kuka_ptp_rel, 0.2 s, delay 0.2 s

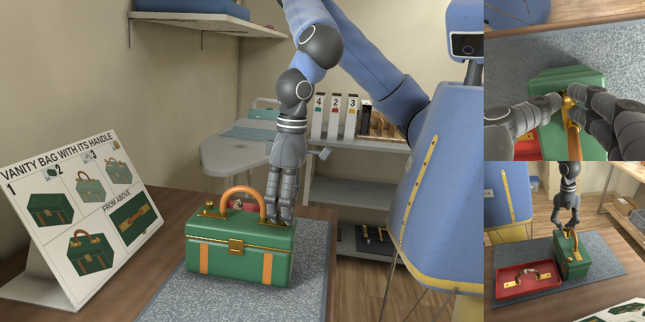R joints 132 -3 -101 112 -60 33 137, 486 253 163, 0 1 -100, 30 95 1, 6, tips 0 -14 176, 15 13 178, -15 16 178. Torso joints 488. Camera 497 1051 496, 10 -96 -27, -99 -12 5

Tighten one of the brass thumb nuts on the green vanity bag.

PTP_REL {A1 -0.17, A2 0.09, A3 0.17, A4 0.09, A5 -0.14, A6 -0.19, A7 1.28}
GRIP(8.1)
SET_thumb({thumb_x 0.0, thumb_y -7.9, thumb_z 2.2})
SET_index({index_x 0.0, index_y 5.5, index_z 1.5})
SET_middle({middle_x 0.0, middle_y 7.0, middle_z 2.0})
